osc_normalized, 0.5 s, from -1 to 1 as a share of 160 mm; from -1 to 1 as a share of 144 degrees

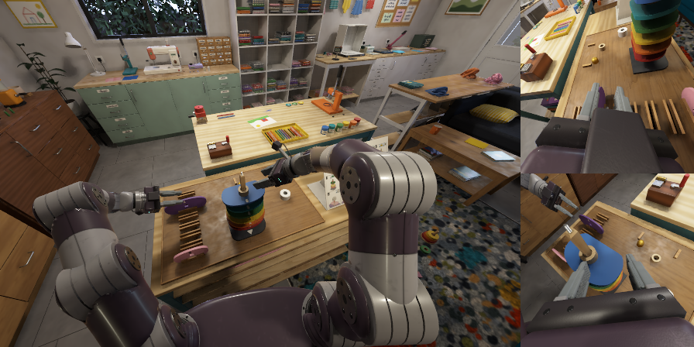R 477 -82 294, 39 66 -65, 86 -51 -1, 66. L 529 265 176, 33 -84 -44, -90 -14 -41, 30. Base. Camera 22 -11 759, 72 -11 -69, -14 -99 0

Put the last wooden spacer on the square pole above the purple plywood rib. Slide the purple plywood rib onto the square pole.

[0.594, -0.198, -0.212, 0.011, -0.001, -0.007, -0.41, 0.242, 0.393, -0.182, 0.014, 0.153, 0.030, 0.37, 0.000, 0.000, 0.000]
